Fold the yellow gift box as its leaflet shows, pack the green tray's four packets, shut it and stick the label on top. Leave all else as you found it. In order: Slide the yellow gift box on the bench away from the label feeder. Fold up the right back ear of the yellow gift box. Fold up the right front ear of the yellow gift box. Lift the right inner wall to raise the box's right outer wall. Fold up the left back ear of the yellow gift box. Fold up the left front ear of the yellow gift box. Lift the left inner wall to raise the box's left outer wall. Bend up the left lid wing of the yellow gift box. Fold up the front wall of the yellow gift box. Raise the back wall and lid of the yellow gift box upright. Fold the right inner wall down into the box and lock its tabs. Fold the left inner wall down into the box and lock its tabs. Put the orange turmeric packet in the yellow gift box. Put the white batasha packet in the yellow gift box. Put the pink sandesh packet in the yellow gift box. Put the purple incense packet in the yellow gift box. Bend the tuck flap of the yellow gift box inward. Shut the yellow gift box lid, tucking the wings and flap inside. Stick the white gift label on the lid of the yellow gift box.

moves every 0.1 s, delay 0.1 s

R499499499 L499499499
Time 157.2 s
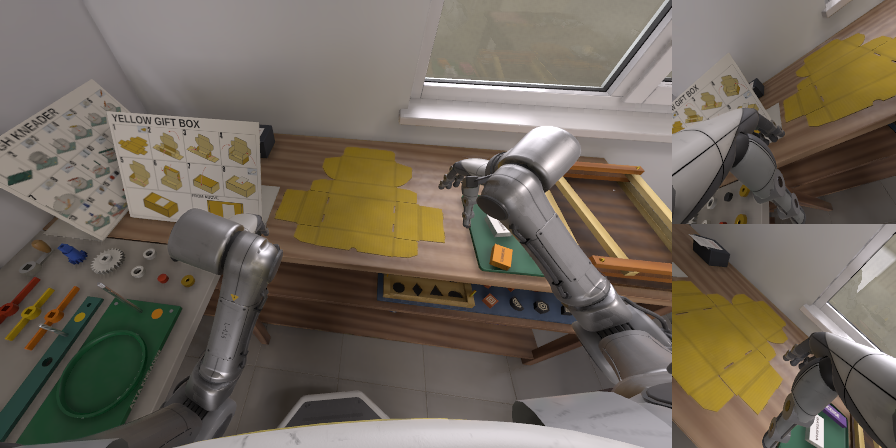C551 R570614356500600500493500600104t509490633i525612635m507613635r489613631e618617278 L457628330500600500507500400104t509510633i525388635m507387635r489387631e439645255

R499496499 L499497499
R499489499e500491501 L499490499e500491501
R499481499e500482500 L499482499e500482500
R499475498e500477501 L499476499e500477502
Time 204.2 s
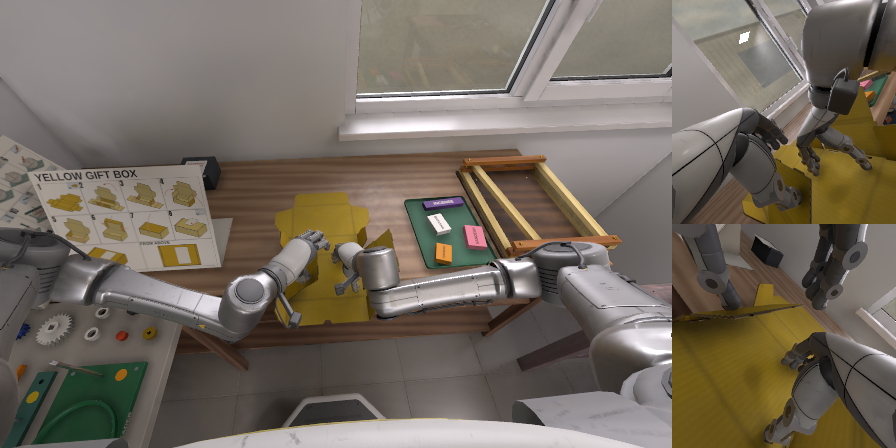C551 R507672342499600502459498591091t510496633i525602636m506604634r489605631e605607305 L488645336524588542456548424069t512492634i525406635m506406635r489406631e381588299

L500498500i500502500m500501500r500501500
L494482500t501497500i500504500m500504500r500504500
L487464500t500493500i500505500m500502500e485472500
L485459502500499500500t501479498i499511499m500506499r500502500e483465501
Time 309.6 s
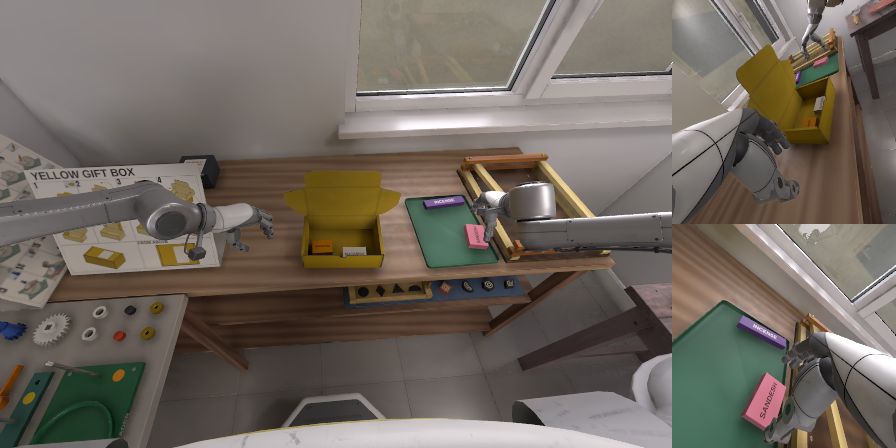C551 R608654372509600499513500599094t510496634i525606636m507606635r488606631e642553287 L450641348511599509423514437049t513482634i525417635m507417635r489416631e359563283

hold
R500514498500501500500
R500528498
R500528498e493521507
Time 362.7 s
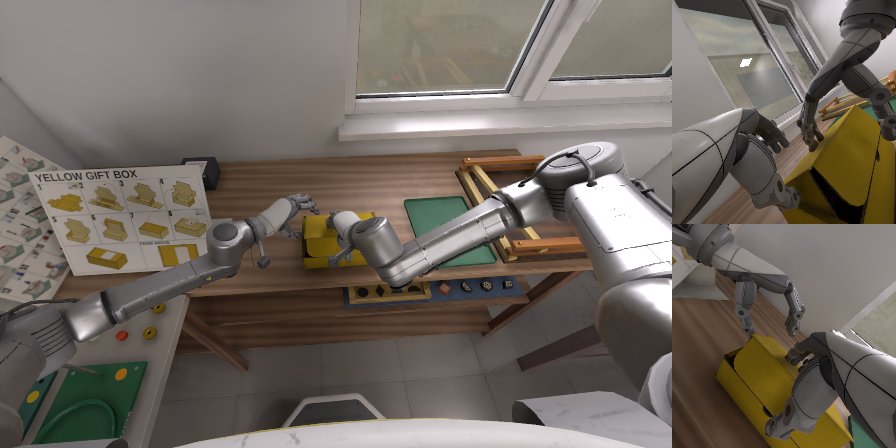C551 R503650353494599515463483591095t511502634i522611633m506614634r488603631e598573328 L481644368549578539451561438060t512490634i525414635m506414635r489414632e379611278

Ri504478503m502478502r501497500
Ri504477504m502476502
Ri504475503m502474501 L499500501t500499500
Ri504474503m502472501r500498501 L499500502
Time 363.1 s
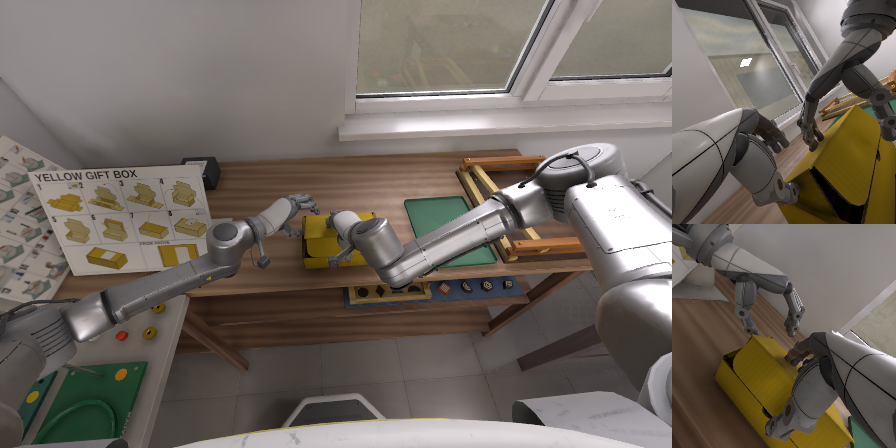C551 R503650353493598516463483591093t511502634i522609633m506612635r489601631e598573327 L481645368549578539451561438055t513485634i525414635m506414635r489414632e379611278

Ri504473503m502471500r500498501
Ri504472503m502470500
Ri504471502m501468499
Ri504471502m501468498
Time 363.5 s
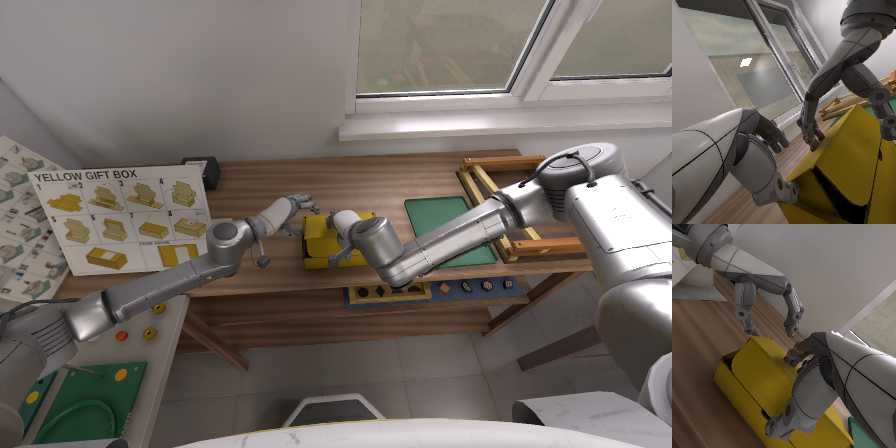C551 R503650354493598516463483591090t511502634i523607634m507609635r489599632e598573327 L481645368549578539451561438054t513484634i525414635m506414635r489414632e379611277

Ri504471501m500467497r500501500
Ri504471501m500467497
Ri504471501m500467496r500502500
R500526489488497494500i504471501m500467496 L499502500500499500500r500501500
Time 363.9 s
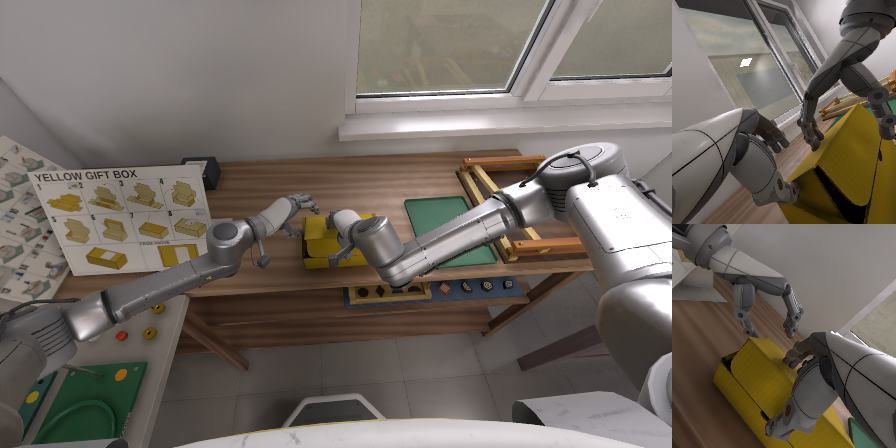C551 R502649354493598516463482591086t511502634i524603634m507605635r489600632e598573327 L481645368549578539451561438054t513484634i525414635m506414635r489414632e379611277

R499500500500500500500t500499500i504472502m499468496r500502500 L499500500500500500500t500495500i500503500m500501500
hold
Ri500490500 Lt500496500
Ri500499500m500508503 Lt500497500i500502500m500502500
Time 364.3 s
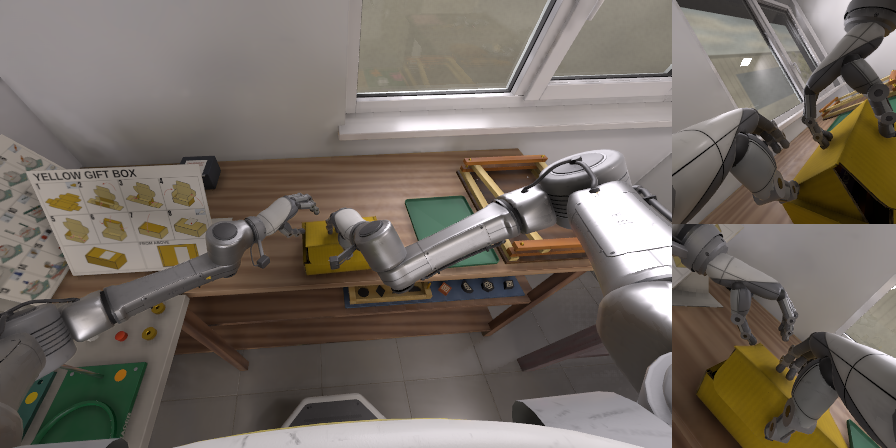C551 R503648354490597520465478591064t510498633i529580637m507575632r489602632e600575325 L481644367549578539451561438049t513481634i525416635m506414635r489415632e379610276

Rt501505501i500504500m500520504 Lt500498500m500502500
Ri500507500m500521503 Lt499504500i500498500m500500501
Rt501506501i499510500m500517501 Lt499504500m500499500
Ri499511499
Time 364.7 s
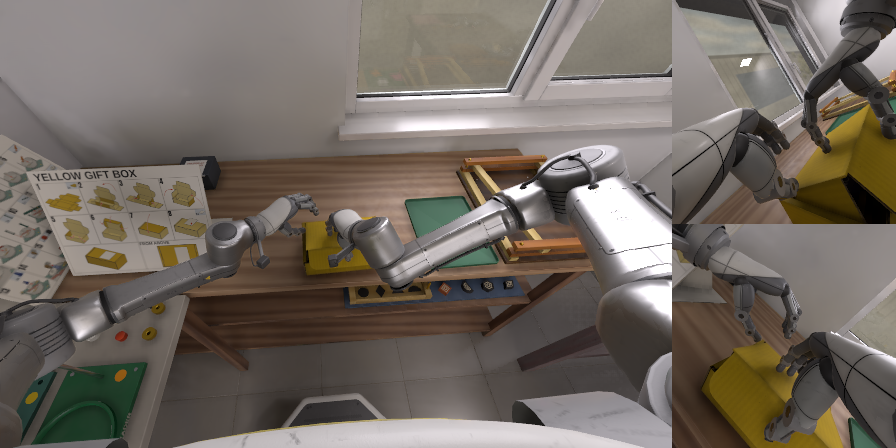C551 R503649353492598517464482591073t510498634i528584637m507592636r489602632e599574326 L481644367549578539451561438047t514479634i525417635m506416635r489415632e379610277

Ri497512498m500505499
Rt501504500i497509498
R501499499t500501500i498501499m499499500 L501500498i500501500m500501500r500501500
R501492497t500499500i499496500m499495500r500497500 L501503495500497500500
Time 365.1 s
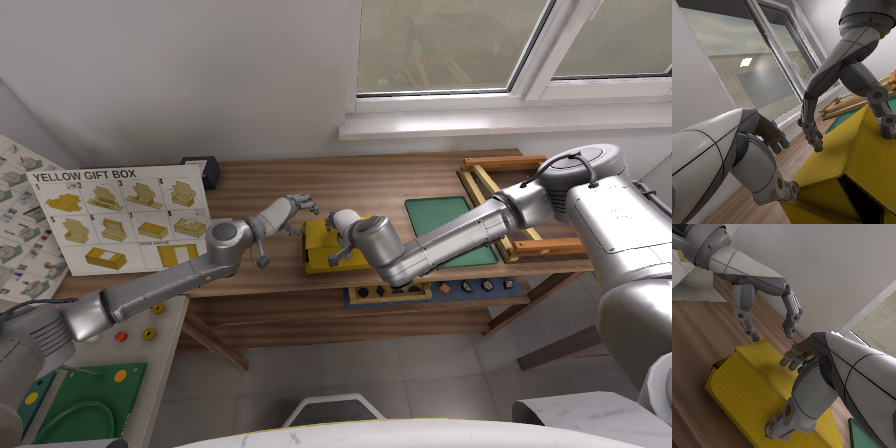C551 R503649353493598516464482591083t510501634i526599635m507601635r489602632e599573326 L481644367549578539451561438051t513482634i525415635m506415635r489415632e379610276

R501483496i500494500m500493500r500495500e502489502 L502507490500494500500
R502479494503498501500i500494500r500492500e505487501 L502508489500493500500t500499500
R503479492506497503500i500494500m500495500r500491500e510492497 L502507490501494500500
R504480492509496504500i500494500m500495500r500490500 L502508493501496500500
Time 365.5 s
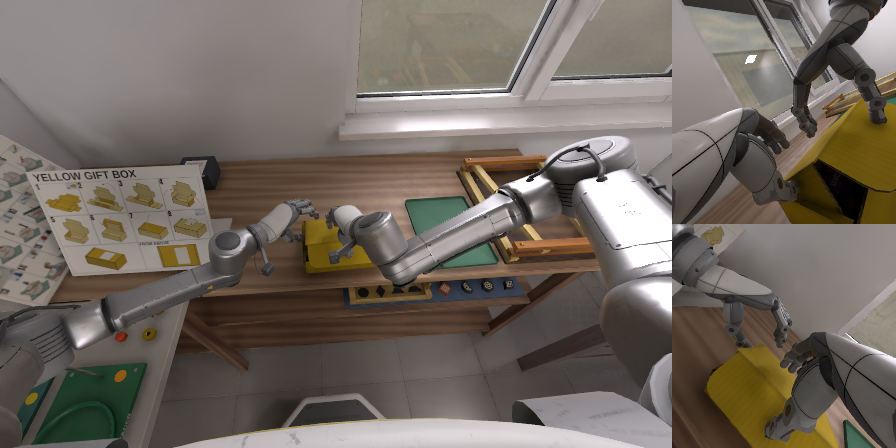C551 R503643352492598518463481591078t510500634i525593635m507595635r489597632e601570326 L481647364546578542455561435050t513483634i525416635m506416635r489416632e379612274

R504482492510495505500i500495500m500495500r500496500 L502508496500497500500
R505483493510495505500i500496500m500495500r500496500 L502510498
R505484493510495505500t500502500i500499500m500499500 L501511499
R504484493510494505500t501515501i500493500m500497500e514502490 L501510500
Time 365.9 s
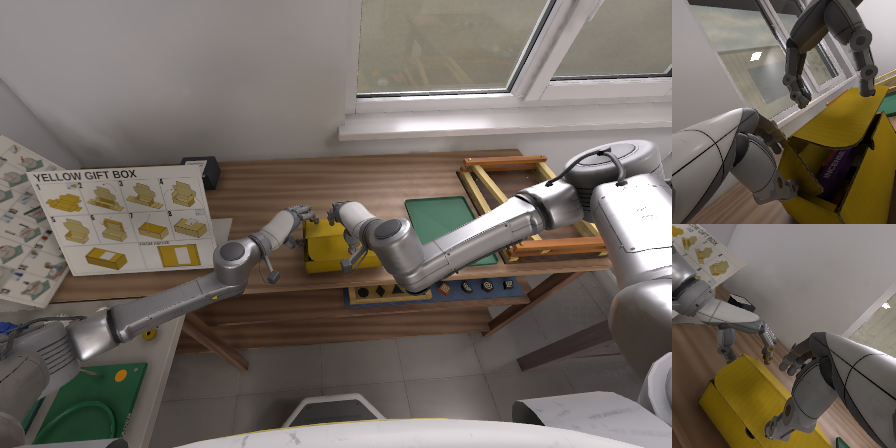C551 R504635349484594530459466584071t510500634i525586635m507589635r489588632e607570322 L481650363544578544458562433046t514479633i525416635m506416635r489416632e381616271

R504485494510495505500t500502500i500499500e513499492 Lt499507501
R503491497506497503500t500501499i500501500e508500495 L502506501t498511502
Rt500501499 Lt498513502
Rt501507500 Lt497515502
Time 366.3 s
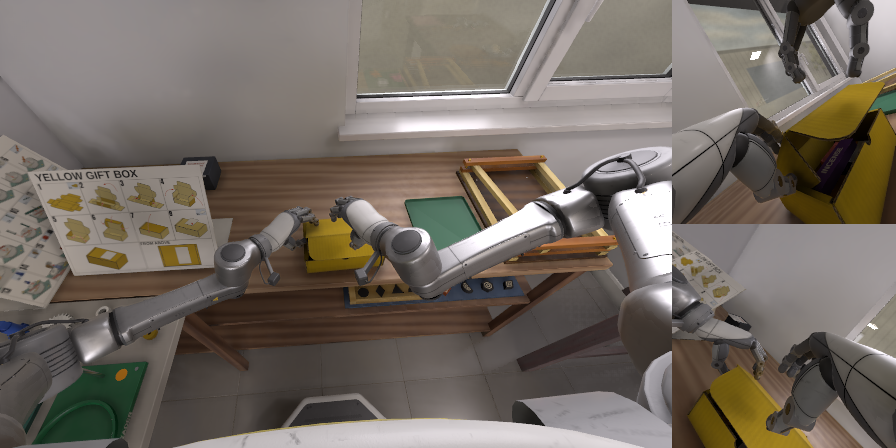C551 R505628348476588541456453576063t511506634i525584635m506586635r489586632e612570320 L481652363544578544458561433041t515473632i525416635m506416635r489416632e381617271

Lt497517502
R501499500t501506500 Lt497519502
Rt500506500i500497500m500498500 Lt496521502
Rt501518498i499490499m500495499 Lt496522502
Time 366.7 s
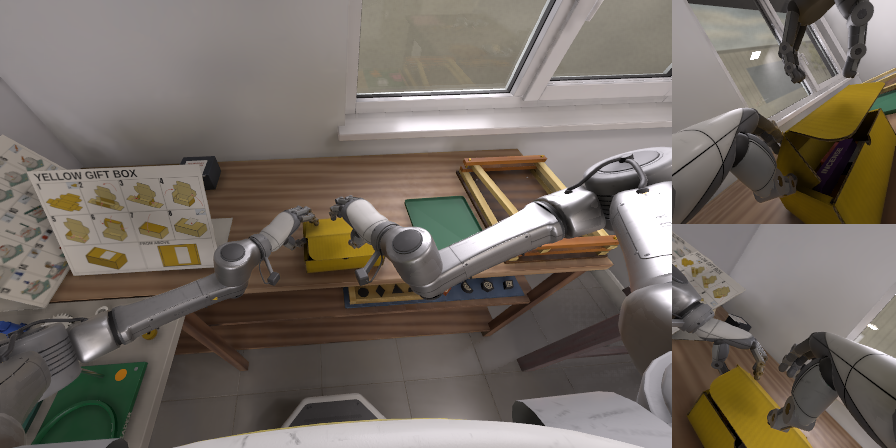C551 R505628348476588541455453576057t512513634i525585635m506586635r489586632e612570319 L481651363544578544458561433041t515474633i525416635m506416635r489416632e381616271

R501500501t500501500i500501500m500501500 Lt496523502
Rm500502500 Lt496525501
R501499500 Lt496526501
Lt496527500
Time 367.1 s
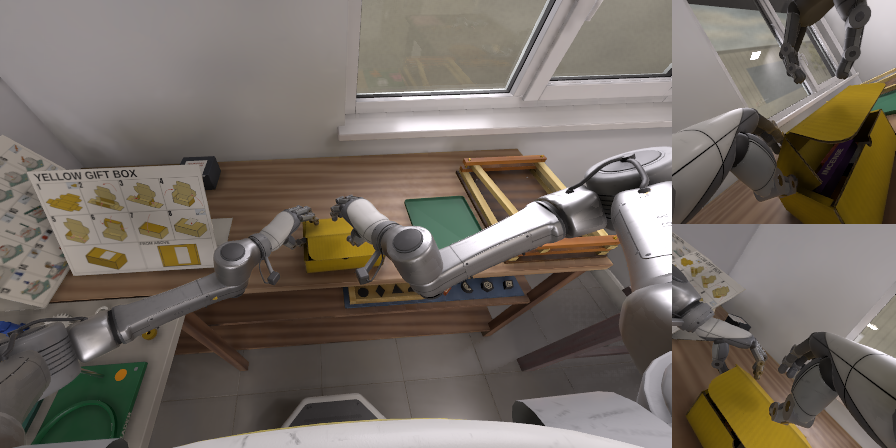C551 R506628348476588541455453576049t513519634i525584635m506585635r489586632e612570319 L481651363544578544458561433042t514475634i525416635m506416635r489416632e381616272

Lt495528500
R498503499 Lt495529499
R495510496 Lt495530499
R493514495 Lt495531499
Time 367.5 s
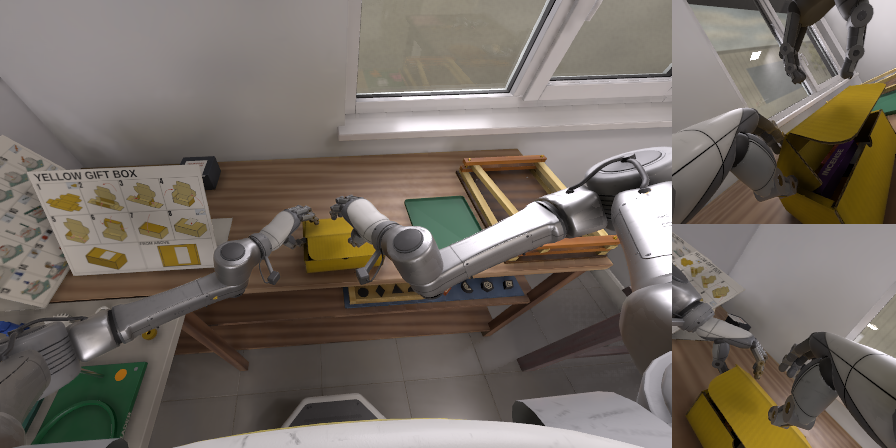C551 R505628348476588541455453576053t513516634i525585635m506585635r489586632e612570319 L481651363544578544458561433044t514476634i525416635m506416635r489416632e381616272

R494513495 Lt495531499
R495510496
R497509498501500500500e495506501 Lt495531498
R498509501501500501500
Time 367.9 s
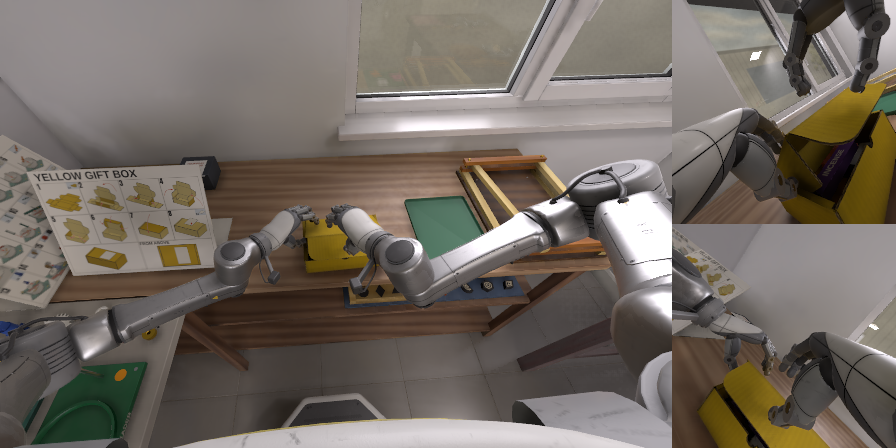C551 R503634346476588541455453576053t513516634i525585635m506585635r489586632e609576319 L481651363544578544458561433045t514477633i525416635m506416635r489416632e381616272

R498510504501500501500 Lt495529498
R499510506501500501500 Lt496527499
R499510508 Lt496525499
R499510509t500501500 Lt496523499
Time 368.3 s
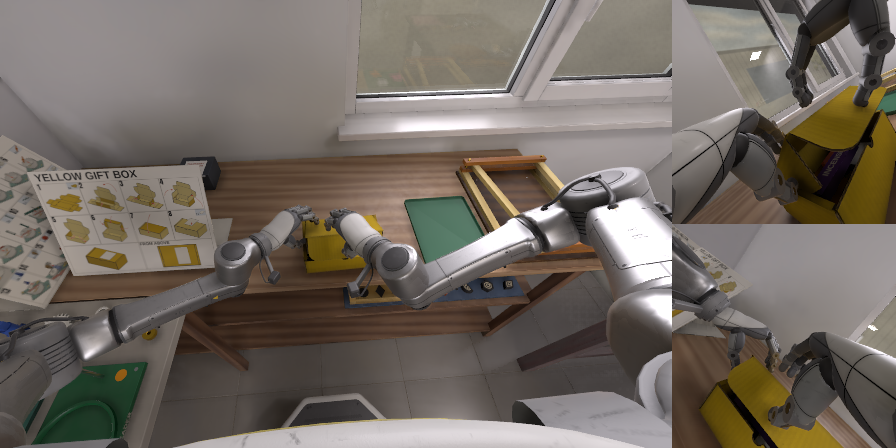C551 R502638348475587542456451575054t513515634i525585635m506585635r489586632e608579319 L481651363544578544458561433046t514479632i525416635m506416635r489416632e381616272

R499509511499500499500 Lt497521499
R498507513497500498500t500502500e494492507 Lt497519500
R497506516495500497500 Lt497517500
R498505515495500497500 Lt497516500
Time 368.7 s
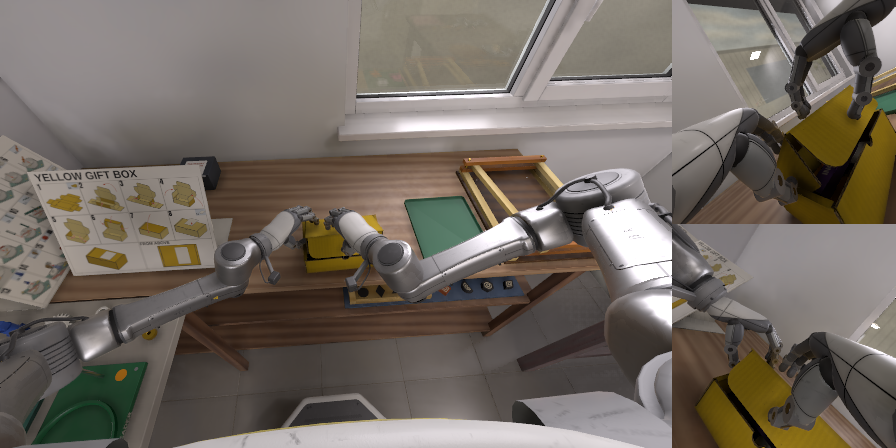C551 R501642352476588540455453576055t513514634i525585635m506585635r489586632e607579320 L481651363544578544458561433045t514478631i525416635m506416635r489416632e381616272

R499502508497500498500t501504500 Lt497515500
hold
Rt501505500
hold
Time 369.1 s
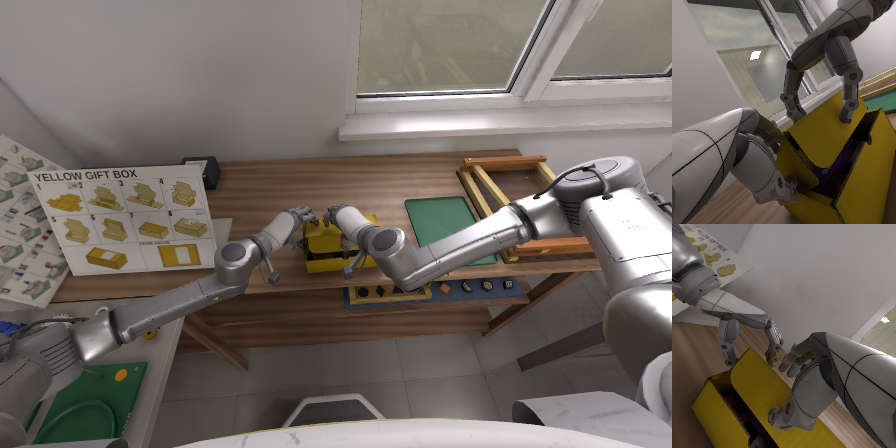C551 R501643355479591536454459579055t513514634i525586635m506585635r489586632e605576322 L481652363544578544458561433044t515477630i525416635m506416635r489416632e381616271

Rt501506500
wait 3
R500506501498500498500t501506499 Lt497517503i500502500
R499511501495499497500 Lt498498503i499509499m500504499
R499512500496499498500t501505500 Lt500483500i499517497m500509498
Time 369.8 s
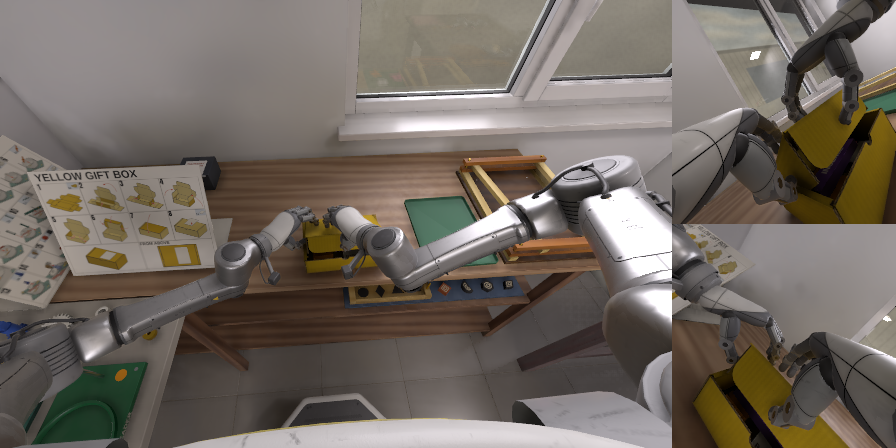C551 R501645355481592533453462580052t513517634i525586635m506585635r489586632e604576323 L481652363544578544458561433043t515476630i525418635m506416635r489416632e381617271

R500512499 Lt500485499i499513498m500507499r500506500
R501512496502500501500e498511497 Lt499490499i499513498m500507500r500507500
R501511495505500502500t501505500 Lt498498500i500510499m500505501r500509500
R501507496504500502500 Lt498500500m500505500r500509500
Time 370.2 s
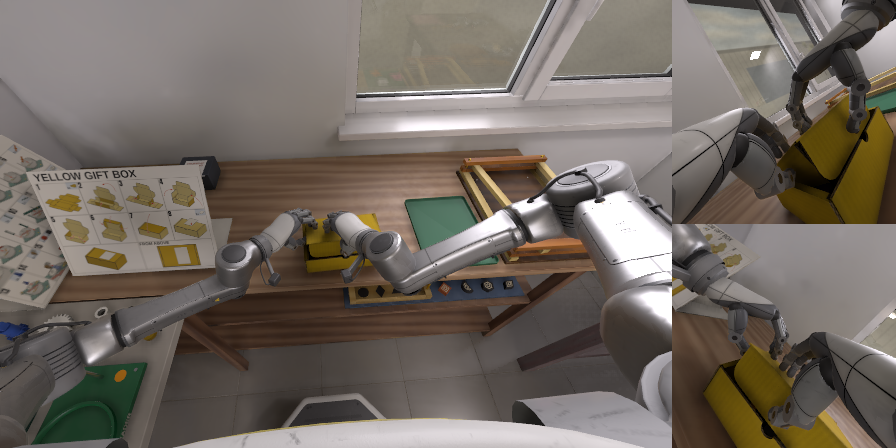C551 R501650354481593533453462580055t513516634i525587635m506586635r489586632e604578322 L481653363544578544458561433024t516466632i524427635m506426634r489422632e382618270

R501504497i500498501 Lt498500500m500504500r500510500
Ri500496501 Lt498501501i500505500r500508500
Ri500498500m500499500r500499500 Lt497503501i500503500m500500501
Rt500507499i500496499m500498500r500496500 L500500499t498503501i500502500r500501500
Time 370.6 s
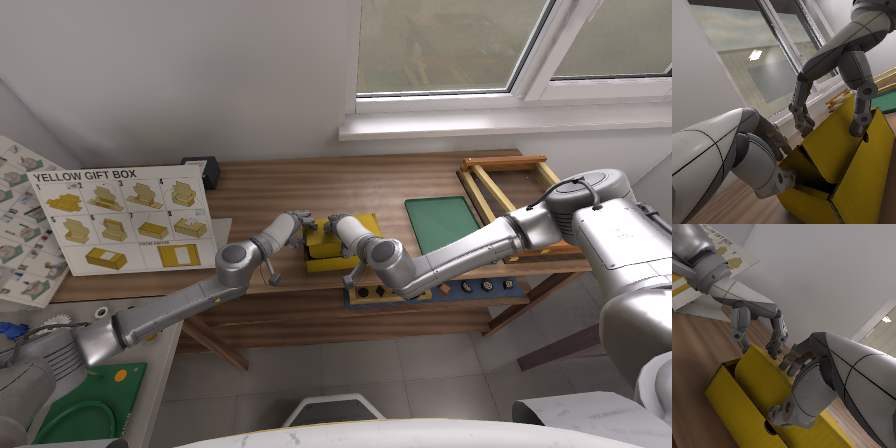C551 R501651354479591535454459579055t513517634i525589636m506587635r489586632e604581320 L481653363544578545458562433021t516467632i525429635m506430634r489433632e382618269

Rt500508499 L497500498t499501500i500501500r500498500
Rt500507499i500495500 L494499497t500499499i500501499m500501499r500499500
Rt500507499 L492497496i500501499r500499500
R500502500498500499500t500505500i500496500 L492494497i500502499
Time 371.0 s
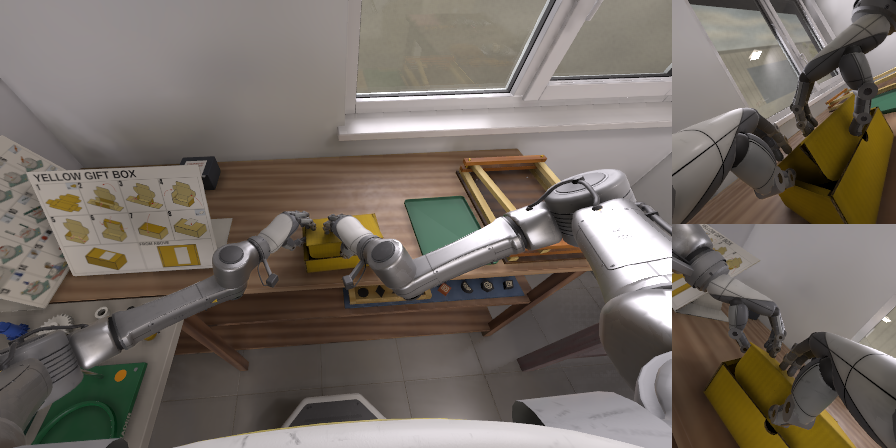C551 R501651354479591535454459579054t513518634i525589635m506588635r489583632e604581320 L479652362544578544458561433021t516467632i525428635m506430634r489432632e381618268

R501501501492500495500t500502500i500499500m500499500 L493490499i500501500
R502500502486499492500t500499500i500501500m500501500r500501500 L496486500t499505501i500496500m500495500r500495500
R504501502484499490500e489465517 L498482501t498511502i500492501m500491501r500490500
R506503502484500489500 L499482502t498514502i500489500m500488501r500486500
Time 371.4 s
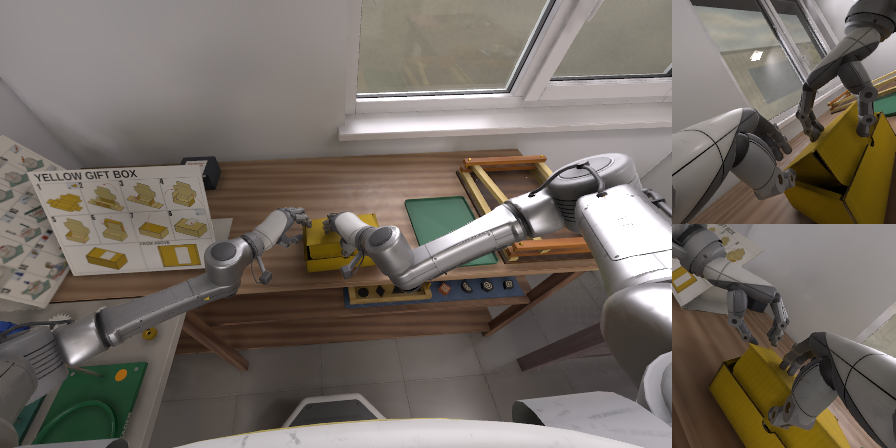C551 R502650354486596523451472583059t513515634i525591635m507590635r489583632e603576323 L477648362544578544458562433025t516469632i525427635m506428634r489429632e378614269

R506505499485500490500t500501500i500498500m500499501r500501500 L500488502t498513501i500489500m500488501r500486500
R508509496488500492500t500498500i499499500m499500501r500504500
R509514493491500494500t499492500i499502500m499503501r500509500
R510518492493500496500t498489500i499504501m499506501r500514500
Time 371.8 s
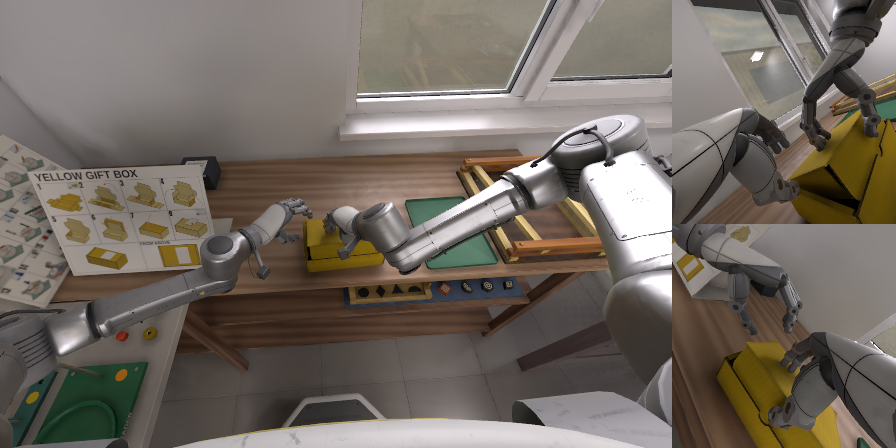C551 R504649354495600508448490585067t513514634i526598635m507596634r489586632e600563328 L477644363544578544458562433053t513483634i525415635m506414635r489414632e376610273

R510523492494501496500t498489500i499504501m499506501r500513499
R510527493i499502501m498504502
R508526495i498497501m498499503
Ri498492502m498494504r500501500
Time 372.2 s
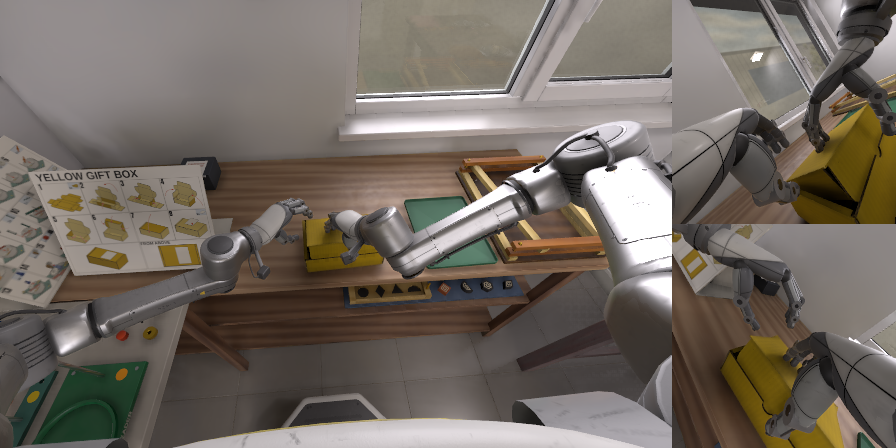C551 R505651352494599509448489585093t511502634i526611633m507611633r489601631e601565328 L477644363544578545458562433054t513484634i525414635m506414635r489413632e375610274

R505522498i498489503m499489504
Ri498486503m499486504
Ri498485503m500485504
Ri498484503m500483504
Ri498483504m500482504 L501499501
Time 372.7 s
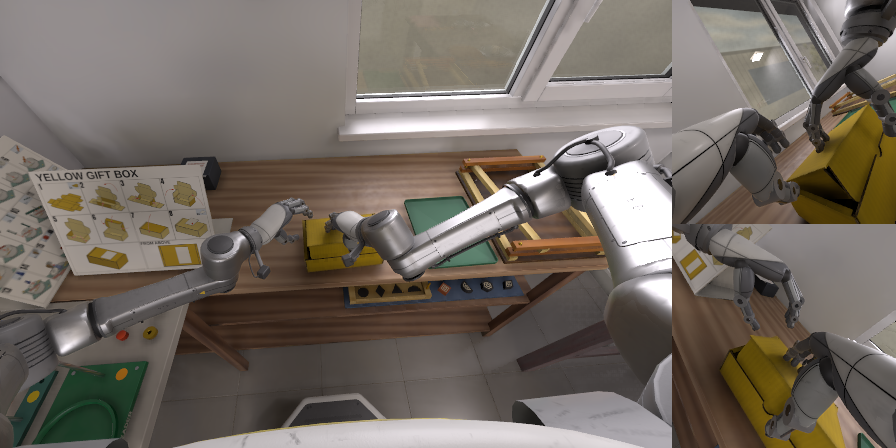C551 R505651353494599511448487585093t511501634i525610634m506611634r489601631e602567328 L477644363544578544458562433054t513484634i525414635m506414635r489413632e375610274

Ri498482503m500481503 L502499501
Ri498482503m500480503
Ri498481502m500479502
Ri498481502m500479502
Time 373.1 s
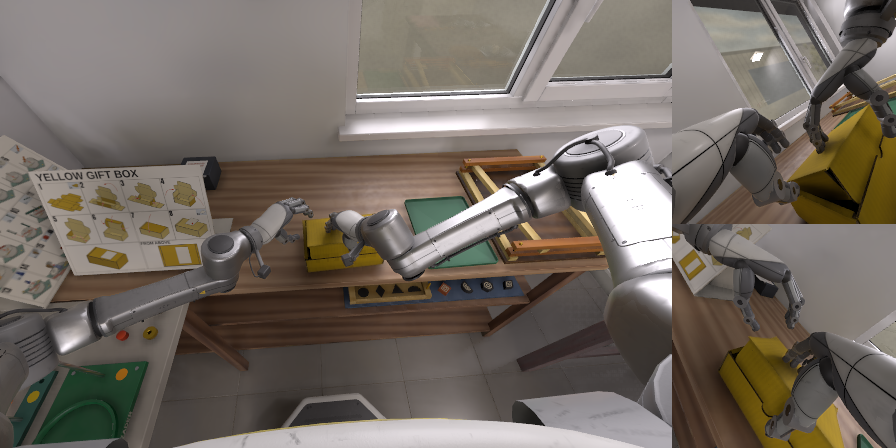C551 R505651353494599511448487585090t511501634i525607635m506608635r489601631e602567327 L477643363544578544458562433054t513484634i525414635m506414635r489413632e376610274

Ri498481502m500478502
Ri498481502m500478501
Ri498480502m500477501
Ri498480501m500476500
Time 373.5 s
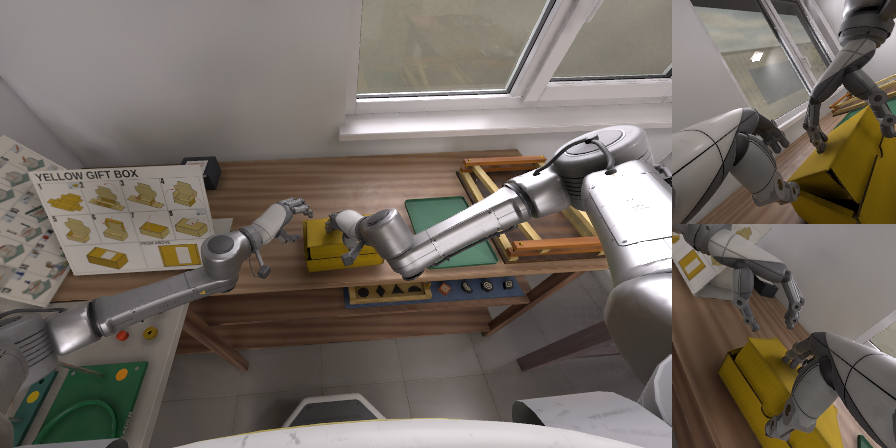C551 R505651353494599511448487585088t511501634i525606635m506606635r489601631e602566327 L478643363544578544458562433054t513484634i525414635m506414635r489413632e376610274

Ri498479501
Rm500475500
R507520494491500494500t499495500i498484503m500480501r500505500
R506508495494500496500t499492500i497487504m500484502r500508500e494491505
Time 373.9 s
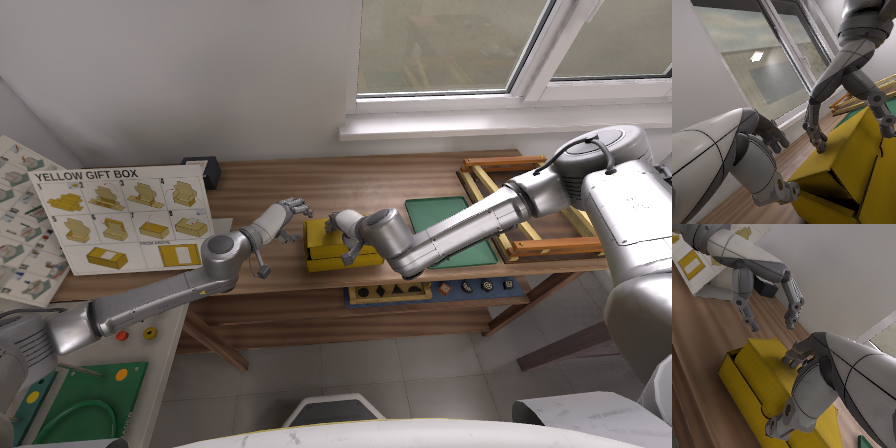C551 R505651353494599511448487585087t510501634i525604635m506605635r489601631e602566327 L478643363544578544458562433054t513484634i525414635m506414635r489413632e376610273

R504497496497500498500i497486504m501485502e497488504
R502497498497500498500i498492502m501489501
R501500498497500497500i499499500m501497500
Ri500504500
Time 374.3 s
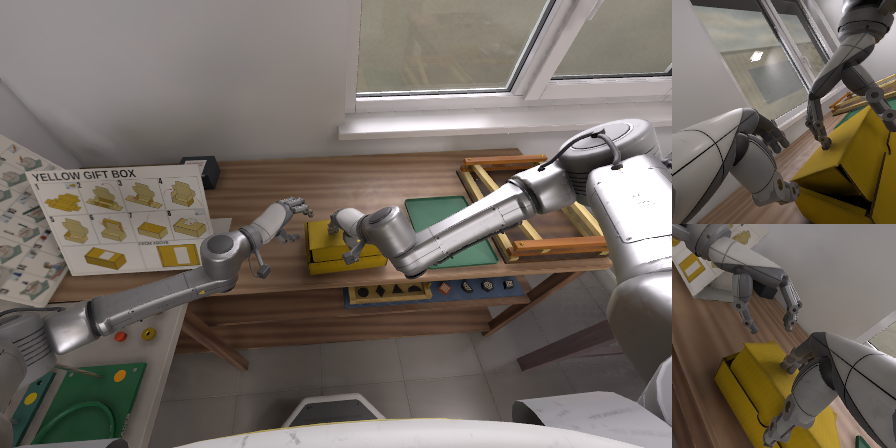C551 R505648352493599511448487584085t509493634i523596639m507594637r489609631e602564326 L477643362544578544458561433054t513484634i525414635m506414635r489413632e375609272

Ri500507499m500503500
Ri500508499m500506500
R500501498i501508498m500509499
R500500499t500501500i501506499r500497500 L502501499t500502500i500498500m500498500r500499500
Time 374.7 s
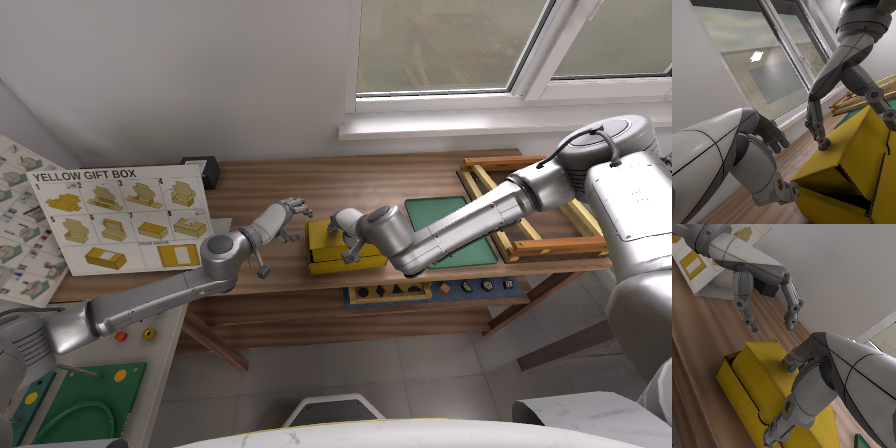C551 R505649352495599510448489585092t509493634i523604637m507599637r489609631e601563327 L477643362544578544458561433054t513484634i525414635m506414635r489413632e375609273

R500497499t501503499i501503498m500504498 L506503498t500503500i500497500m500497500r500498500
R501495498501500501500t501504500i501499499m500500499r500496500 L510506498m500498500e508505504
R502496498504500503500t501504500i501498499m500499499r500496500 L512507497500499500500e510506505
R503498497507500505500t501505500i501496500m500496500r500495500 L512506498e510507504
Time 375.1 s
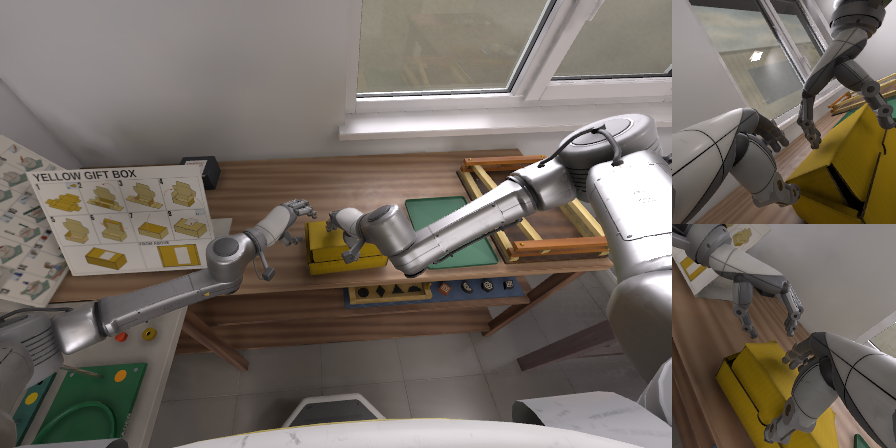C551 R505648351494599510448488584091t510497634i525606636m507604635r489605631e602563327 L480645362544578544459561433059t513487634i525412635m506412635r489411632e377610273

R503501496508500505500i500496500r500496500 L510505498e509507503
R503502497509500506500t501504500i500495500m500495500r500495500 L508505498e508507502
R503502497509500506500t501504500i500496500m500496500r500496500 L505506498500499500500e507507500
R503502497509500506500t501505500i500496500m500495500r500495500 L503506499
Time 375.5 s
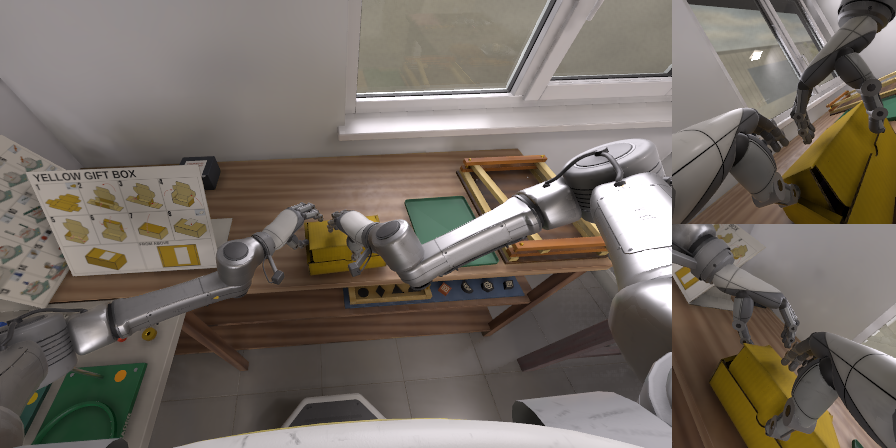C551 R506648351486596523449474582081t511503634i525600636m507599635r489599631e606570323 L484648361544578545459561432059t512487634i525411635m506412635r489411632e380613274

R502503497509500506500t501505500i500495500m500496500r500496500 L501508499
R502503497508500505500m500497500 L500510499
R502502498505500503500t500504500i500498500 L501509500
Rt501513500i500494500m500496500 L502507501t499507501
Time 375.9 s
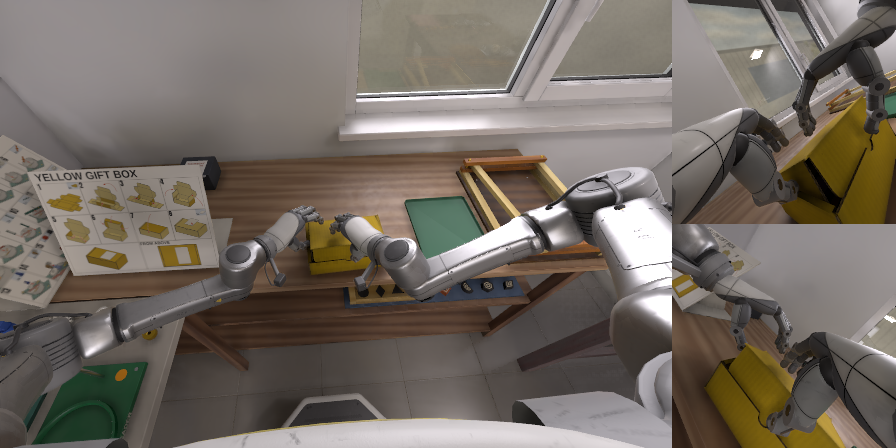C551 R506649351479592534452460578070t512508634i525595635m507594635r489594631e610578318 L484650362543578545459561432053t514481633i525411635m506412635r489411632e381615274

Rt500499500i500499500m500499500 Lt498509501
Rt500498500i500499500m500499500r500498500 L502505501501500500500t498512502
Ri500500499 Lt498513502
R500500501i500499500 Lt497515501
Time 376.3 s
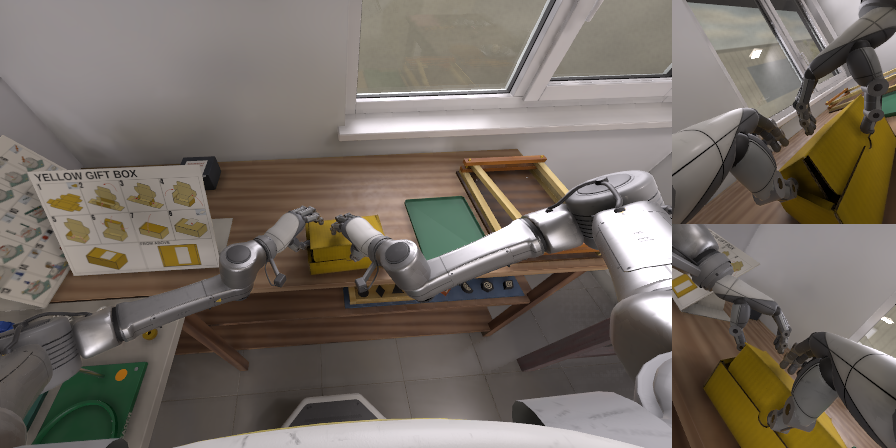C551 R507649351479591535452459578066t512511634i525592635m507592635r489593631e611579318 L484650361543579545459561432051t514479633i525411635m506412635r489411632e381615274

R499501505498500499500 Lt497516501
R498500509495500497500 Lt497518501
R498498510494500496500 Lt497519500
R498496509493500496500e491479513 Lt497520500
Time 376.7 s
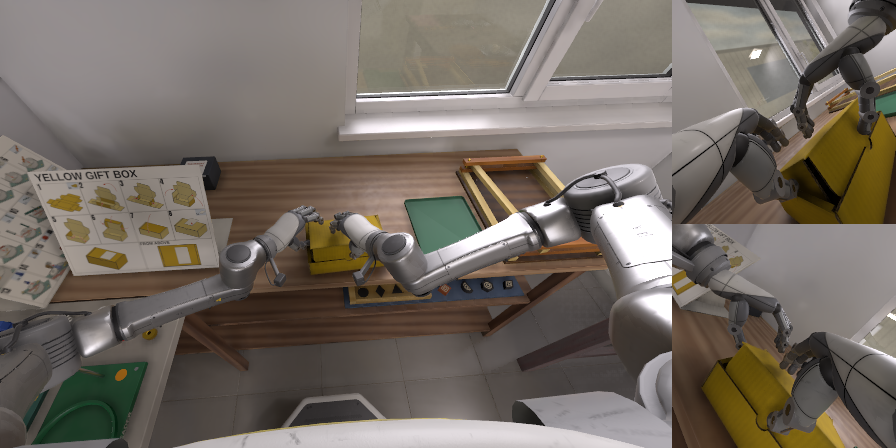C551 R506649354481593530451465579067t512508634i525592635m507592635r489593631e609578319 L484650362543579545459561432052t514480634i525411635m506412635r489411632e381615274

R498493510491500494500 Lt497522500
R498491510490500494500t501504500 Lt496523499
R499494506494500496500t501506500 Lt496524499
R500497503t501507501 Lt496525499
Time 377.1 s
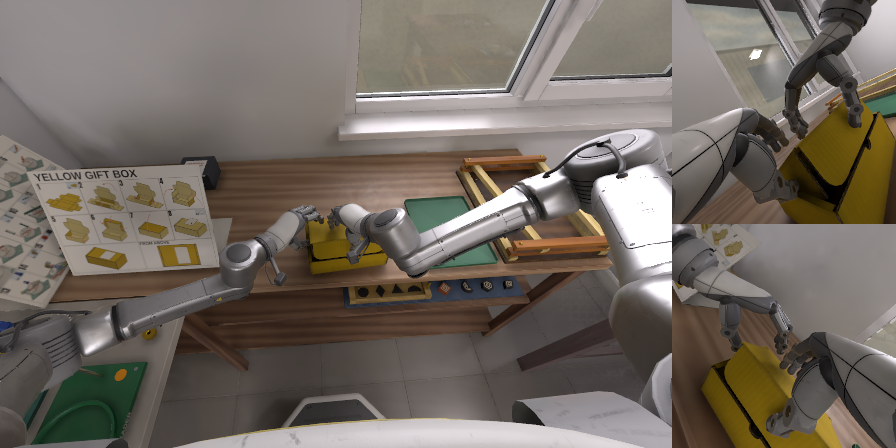C551 R505646357488598518449479583070t511506634i525592636m507592635r489593631e605567325 L484650362543579545459561432053t513481634i525411635m506412635r489411632e381614274

Rt501508501 Lt496526499
R501501500 Lt496527498
R501506499t501509500
R501511497501500501500 Lt496527498
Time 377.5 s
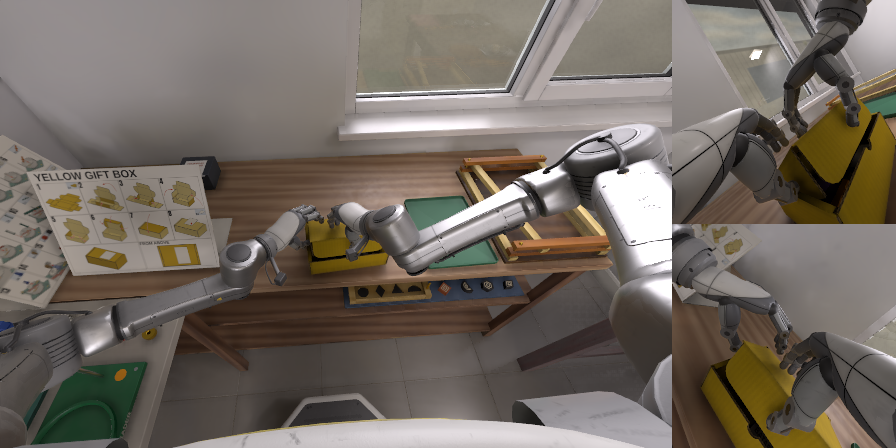C551 R505646356489598517449480583068t512508634i525592636m507592635r489593631e604565326 L484650362543578545459561432055t513483634i525411635m506412635r489411632e381615275

R501513495504500502500t501508500 Lt496526498
R502512494506500503500 Lt496525498
R501508495504500503500
Ri500498500 L500506499t496524498
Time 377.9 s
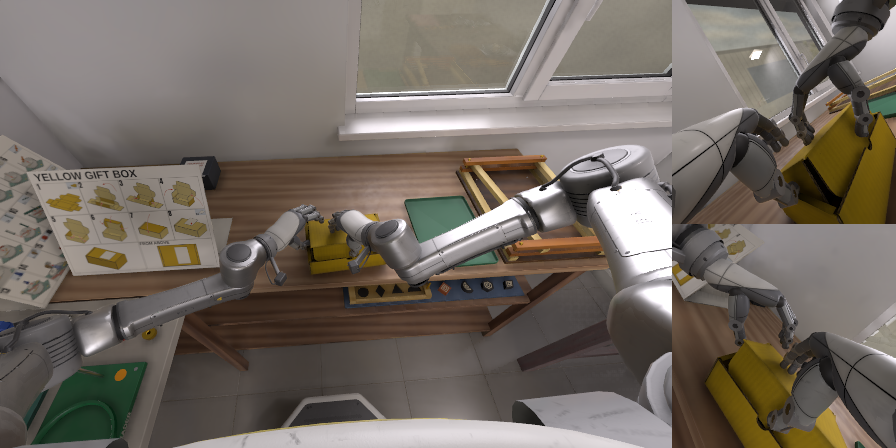C551 R506651354486596523449474582066t512511634i525593635m507593635r489593631e606572323 L484650362543578545459561432056t513483633i525411635m506412635r489411632e381615274

L498501499t497522498
Ri500497500m500498500 L495494499t497520498
L493487498t498516498
Ri500497500 L494484498t499508498
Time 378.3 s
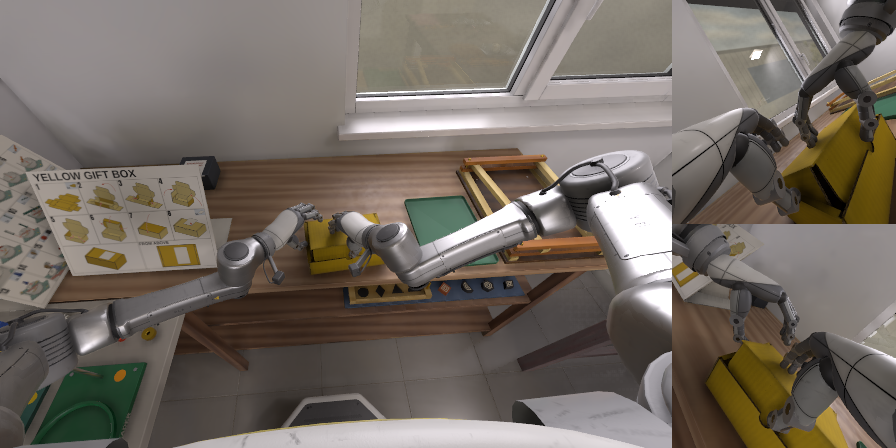C551 R505651354485596523450473582066t512510634i525593635m507593635r489593631e606574322 L483648361543579545459561432069t511497632i525411635m506412635r489411632e380613274

Rt501506499i500496500m500498500 L497488499t501491501
L499495499t502487503
Rm500497500
Rt501505500
